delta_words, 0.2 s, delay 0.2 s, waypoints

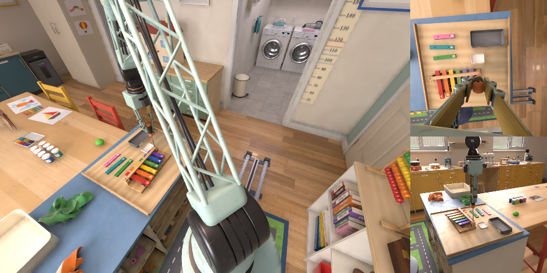R -341 638 752, 0 100 0, 63 0 78, 32. Camera 1648, 0 69 72, 100 0 0

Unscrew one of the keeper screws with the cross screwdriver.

R down 6 near 1 ccw 17 close 32
